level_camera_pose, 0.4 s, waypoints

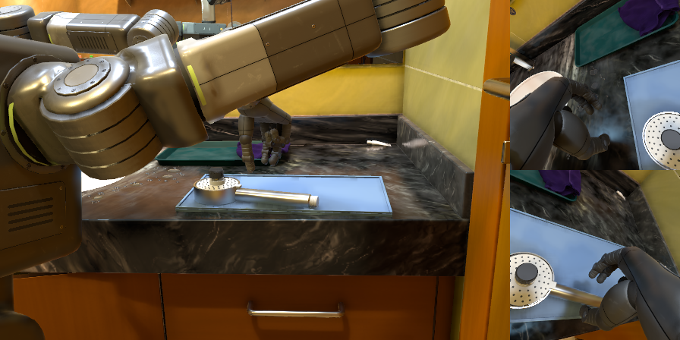R 1 231 869, -2 100 1, 56 0 83, 44, tips 15 18 124, 24 77 126, 6 77 125, -10 41 64, -22 40 57. L -172 201 955, 4 100 -7, 19 -8 -98, 39, tips 15 -20 124, 24 -74 125, 7 -74 125, -10 -40 66, -22 -39 60. Base. Camera 322, -1 27 96, 100 4 0
R500558467498600501556500583044t500500500i500500500m500500500r500500500l500500500 L457550489504600493519492402039t500500500i500500500m500500500r500500500l500500500 B500500500

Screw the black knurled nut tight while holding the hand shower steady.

R519559461462591516541501591044m500499500r500500502l500500501 L474553480511599493574487434041t500501500m500499500
